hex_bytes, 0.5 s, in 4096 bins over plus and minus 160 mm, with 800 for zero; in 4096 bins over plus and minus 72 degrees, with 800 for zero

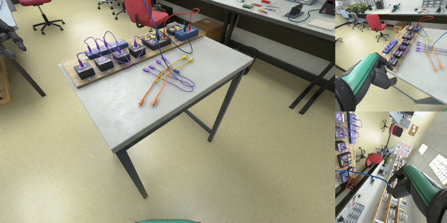R -79 -37 475, 54 33 77, -82 0 57, 1, tips 14 35 124, 16 58 125, 7 45 63, -10 43 56, -22 42 51. L -384 189 361, 46 89 0, -1 1 -100, 13, tips 15 -27 124, 15 -66 125, 6 -43 74, -10 -40 66, -21 -39 59. Base. Head 0 40. Camera 401, 0 77 64, 100 0 0

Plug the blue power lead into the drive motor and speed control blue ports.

7438647387897DD7D9FFF800800800800800800800800800800800800800800800800800800800800800DDE800800800800800800800800800800800800800800800800800800800800
